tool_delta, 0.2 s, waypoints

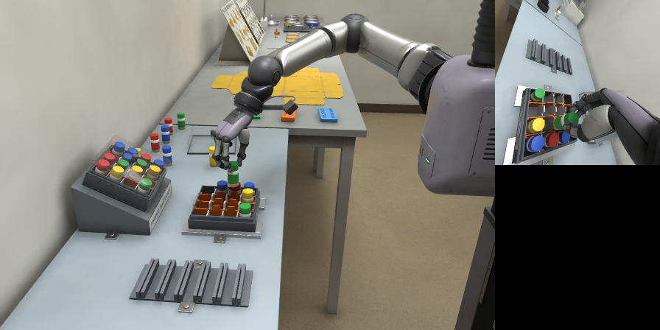R -32 415 868, 0 100 1, -77 0 -64, 16, tips 13 24 104, 20 53 105, 5 54 105, -9 36 47. Base. Camera 533, 0 43 90, 100 0 0

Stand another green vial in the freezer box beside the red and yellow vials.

R502504517499500501485t501512497i499494498m501495498r500499501 B500500500
